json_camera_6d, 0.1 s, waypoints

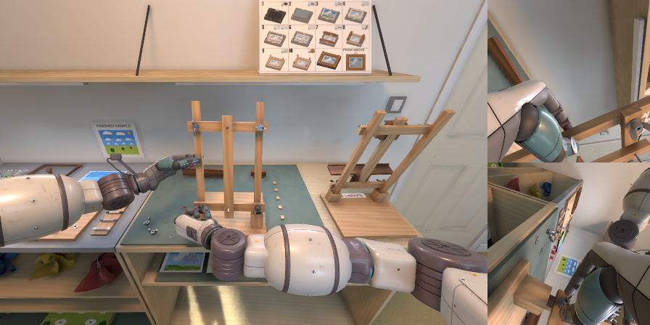R -151 163 661, 0 -25 97, -100 -7 -2, 6, tips 20 39 153, 24 77 155, 8 54 93. L -158 -10 660, 98 -20 -5, 0 25 -97, 1, tips 23 -44 153, 25 -74 155, 9 -56 78. Base. Head 0 30. Camera 1444, 0 -87 -50
{"right": {"position": [-0.151, 0.163, 0.661], "rotation": [-0.070, 0.965, 0.251, -0.998, -0.068, -0.018], "gripper": 0.006, "thumb": [0.020, 0.039, 0.153], "index": [0.024, 0.077, 0.155], "middle": [0.008, 0.054, 0.093]}, "left": {"position": [-0.158, -0.010, 0.660], "rotation": [-0.209, -0.947, -0.245, 0.003, 0.250, -0.968], "gripper": 0.001, "thumb": [0.023, -0.044, 0.153], "index": [0.025, -0.074, 0.155], "middle": [0.009, -0.056, 0.078]}, "base": [0.000, 0.000, 0.000], "head": [0.001, 0.525]}

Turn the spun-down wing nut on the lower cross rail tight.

{"right": {"position": [-0.152, 0.163, 0.660], "rotation": [-0.240, 0.937, 0.254, -0.971, -0.231, -0.063], "gripper": 0.000, "thumb": [0.023, 0.042, 0.153], "index": [0.023, 0.075, 0.155], "middle": [0.008, 0.054, 0.093]}, "left": {"position": [-0.159, -0.009, 0.660], "rotation": [-0.208, -0.945, -0.254, -0.005, 0.261, -0.965], "gripper": 0.000, "thumb": [0.024, -0.066, 0.145], "index": [0.028, -0.051, 0.147], "middle": [0.009, -0.056, 0.078]}, "base": [-0.001, -0.001, 0.000], "head": [-0.007, 0.531]}
